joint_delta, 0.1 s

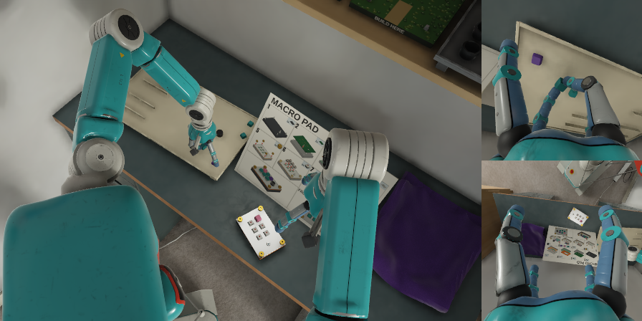R joints 122 17 -60 52 109 -115 -21, 419 35 559, 0 0 -100, -1 100 0, 126, tips 0 -73 123, 72 0 123, 0 72 123, -72 0 123. L joints 69 94 -114 112 -97 41 -129, 297 506 78, -1 1 -100, -95 -31 0, 11, tips 0 12 122, 80 0 120, 0 -12 122, -80 0 120. Torso joints 476. Base. Camera 194 -184 1245, 15 46 -88, 97 -25 4

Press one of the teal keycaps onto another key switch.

R501499500497499499498500 L521503467568423500581489t500491495i500500500m500514493r500500500
